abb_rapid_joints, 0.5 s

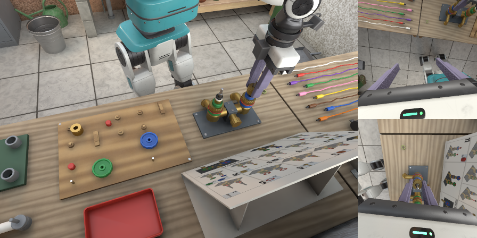R joints 113 -3 -127 52 -47 77 157, 566 -19 980, 0 0 -100, 91 -42 0, 31. L joints 144 50 -106 108 131 -104 59, 341 229 1179, 0 0 -100, 0 -100 0, 128. Torso joints 355. Base. Camera 771 -459 1429, -43 36 -83, 57 82 6
T_ROB_R: MoveAbsJ [113.2,-3.0,-127.4,52.4,-47.2,77.5,157.2], vmax, fine, tool0;
T_ROB_R: g_MoveTo 30.6;
T_ROB_L: MoveAbsJ [144.3,50.0,-106.0,108.3,130.9,-104.5,58.8], vmax, fine, tool0;
T_ROB_L: g_MoveTo 128.0;
Set_torso [354.8];
Set_base [0.0,0.0,0.0];

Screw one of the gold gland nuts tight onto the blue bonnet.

T_ROB_R: MoveAbsJ [113.3,-3.3,-128.0,51.9,-46.5,77.4,162.7], vmax, fine, tool0;
T_ROB_R: g_MoveTo 43.5;
